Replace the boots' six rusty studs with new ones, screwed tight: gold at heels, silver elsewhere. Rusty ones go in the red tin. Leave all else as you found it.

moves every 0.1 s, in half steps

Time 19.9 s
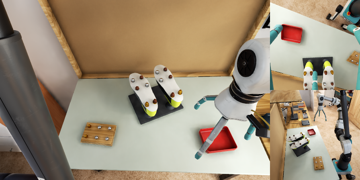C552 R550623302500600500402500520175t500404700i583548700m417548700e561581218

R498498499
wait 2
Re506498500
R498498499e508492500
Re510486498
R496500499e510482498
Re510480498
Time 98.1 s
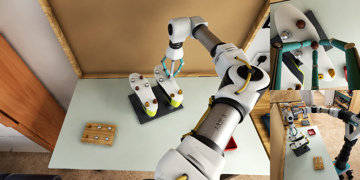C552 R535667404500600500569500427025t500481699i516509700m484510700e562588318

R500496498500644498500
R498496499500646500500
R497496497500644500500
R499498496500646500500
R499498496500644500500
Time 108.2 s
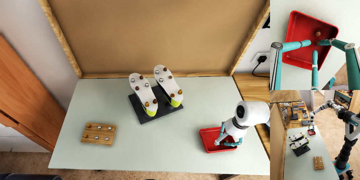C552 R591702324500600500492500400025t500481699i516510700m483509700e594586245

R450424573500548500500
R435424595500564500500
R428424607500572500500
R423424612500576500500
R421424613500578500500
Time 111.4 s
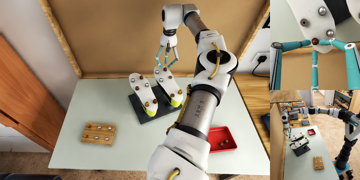C552 R529660419500600500421500562025t500481699i516510700m483509700e546584330

hold
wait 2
R497506497
R497518497
R497530497500502500500
R498534499
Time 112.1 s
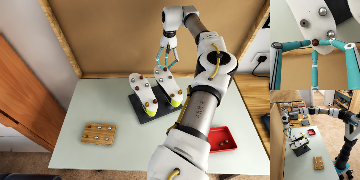C552 R529663419500600500422500562025t500481699i516510700m483509700e546585330

R497532497
R497524497
R497514497
hold
hold
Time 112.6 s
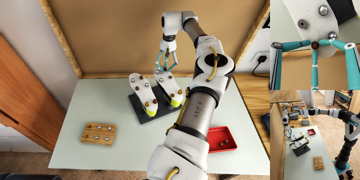C552 R529668419500600500422500563025t500481699i516510700m483509700e546587330

Rt500503500i497498500m504498500
Rt500505500i495497500m506497500
hold
Rt500505500i495497500m505497500
Rt500505500i499499499m502499499
Rt500503499i495497498m505497498
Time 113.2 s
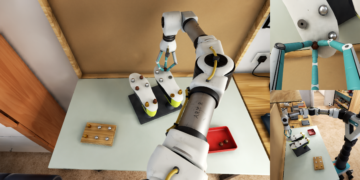C552 R529668419500600500422500563015t500487700i512508700m488507700e546587330

Rt500509496i486492494m515492494
Rt500516493i477487490m523487489
R499496496500498500500t500518493i475485489m526485488
R499496496500488500500t500518493i476486489m525486488
R499496496500476500500
R499496496500462500500
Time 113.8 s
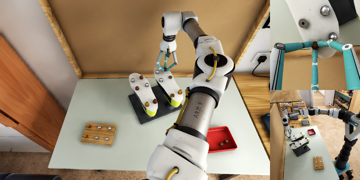C552 R529668419499600500418500557011t500488699i510507699m489506699e546588330

R499496496500452500500
R499496496500444498500
R499496496501440498500i479483490
R499496496502436500500i481482490m527490488
R500496498502436500500
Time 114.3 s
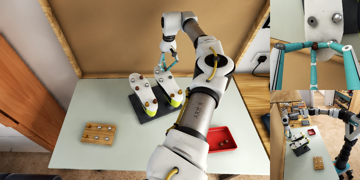C552 R529668418500600500402500522012t500488698i506510698m486502699e546588330

R500496498500438500500i484479490m530493488
R498496500500446500500i486477490m531495488
R498496500500462500500i487476491m532496488
R498496499500478500500i488475491m533497488
R498496499
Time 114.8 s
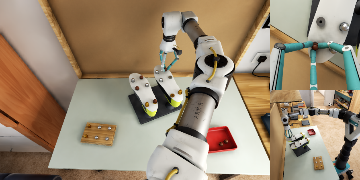C552 R529668418500600500400500494012t500488698i507510699m487503699e546588330

Rt499517494i487474490m533499488
Rt499517493i483477489m530494488
Ri477483489m524488489
R499496490500492500500t499515494i474492490m515485491
R499496488500456500500t500513496i475496492m510484494
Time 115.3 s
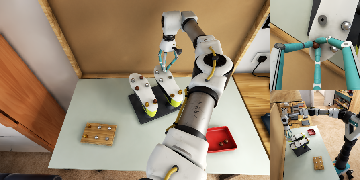C552 R529668420500600500400500490013t500489698i516499699m497511698e545588331

R499496490500412500500t500512496i476498492m508484494
R499496490500378500500t500511497i477498493
R500496492500362498500t500511496i479497493m510485494
R499498494500354498500t500510497i481495494m513487494
R499498496500352500500i484493494m515490494
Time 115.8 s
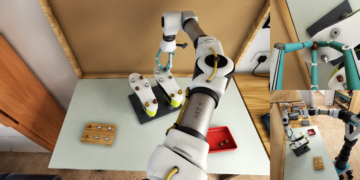C552 R529668419500600500439500421013t500487699i510508699m487504699e546588330

R497498497500352500500t500510497i487491494m518493494
R497496497500352500500m518494494
R497496497502352500500i488491495
R499496496502352500500
R499496496500352500500
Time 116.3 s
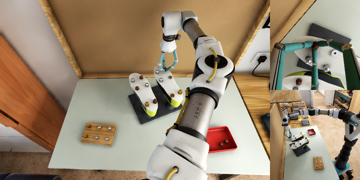C552 R529668419500600500533500406013t500487699i511506699m488506700e546588330

R499496496500352500500e491498506
R499498496500352500500
R499496496500352500500
R499496496500352500500
R499496496500352500500
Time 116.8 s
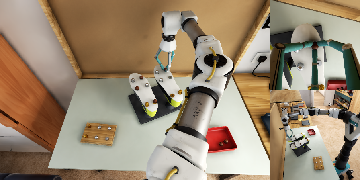C552 R529668419500600500597500477013t500487699i511506700m489506700e546588331

R499498496500352500500i486494494m516493494
R499496496500352500500
R499496496500350500500
R499496496500350500500
R499496496500352500500
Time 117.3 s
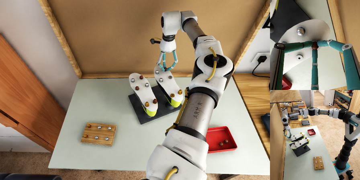C552 R529668419500600500572500570013t500487699i511506699m489506700e546588331

R499496496500360500500
R499496496500396500500
hold
hold
hold
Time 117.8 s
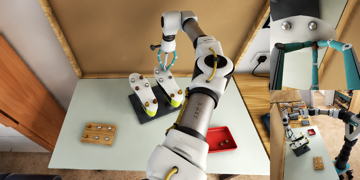C552 R529668419500600500525500597013t500487699i511507699m489506699e546588330

hold
hold
R499496496500502500500t500507498i489495496m512494496
R499496496500508500500t500502499i496498499m504498499
R499496496500522500500t500499500i501500500m499500500
R499498496500540500500t500499500i501501500m499501500
